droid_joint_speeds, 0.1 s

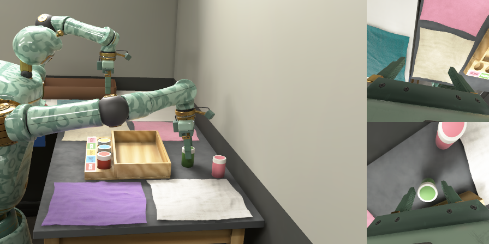R joints 124 13 -99 54 -118 106 -158, 725 -125 53, 14 -4 -99, -26 -97 1, 66. L joints 17 135 19 116 164 -96 61, 456 325 170, 0 0 -100, 0 -100 0, 110. Torso joints 110. Base. Camera 417 -1481 585, 19 94 -29, 98 -18 6

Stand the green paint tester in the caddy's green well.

[-0.02, 0.03, 0.00, 0.05, -0.01, -0.02, 0.04, 0.40, 0.00, 0.00, 0.00, 0.00, 0.00, 0.00, 0.00, 0.00, 0.000, 0.000, 0.000, 0.00]
